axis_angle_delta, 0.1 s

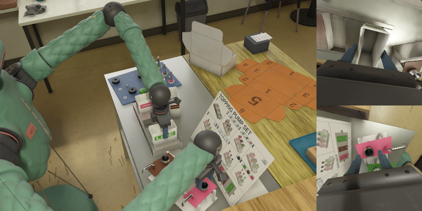R 803 -379 145, 0 0 -100, -84 -55 0, 49. L 702 -51 92, 0 0 -100, 16 -99 0, 70. Camera 597 -959 1082, 8 73 -68, 99 -16 -6

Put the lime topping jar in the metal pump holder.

right position: 0.0 0.0 0.0
left position: 0.0 0.0 -0.1; rotation: 0.83 -0.54 0.14 0.1; gripper: 7.2
